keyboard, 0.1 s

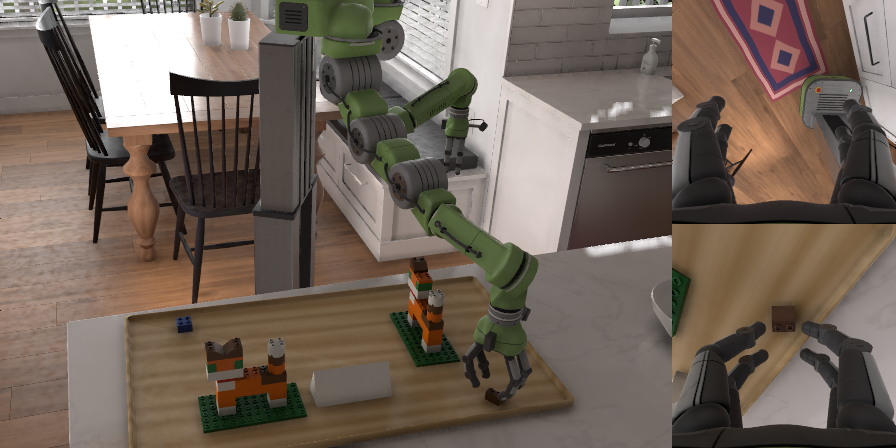R 331 924 1155, 0 100 0, 76 0 -65, 39, tips 19 -27 147, 18 28 147, -18 27 147, -18 -28 146. L 399 909 2224, 0 100 0, -20 0 -98, 126, tips 18 74 147, 18 -74 147, -18 -74 147, -18 74 147. Base. Camera 982, 1 46 89, 100 -3 0

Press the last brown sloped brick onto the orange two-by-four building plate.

R> a1 f6 s1
